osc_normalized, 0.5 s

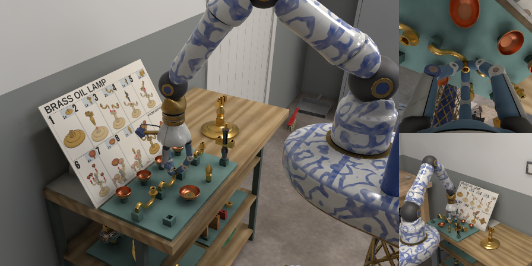R 475 230 62, 0 2 -100, 11 -99 -2, 10, tips 0 -13 146, 12 7 147, -11 6 147. Base. Camera -131 945 712, 51 -70 -49, -80 -59 1

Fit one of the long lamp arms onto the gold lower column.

[-0.001, -0.002, 0.118, 0.000, 0.000, 0.000, 1.00, 0.000, 0.000, 0.000, 0.000, 0.000, 0.000, 0.000, 0.000, 0.000, 0.000, 0.000, 0.000]
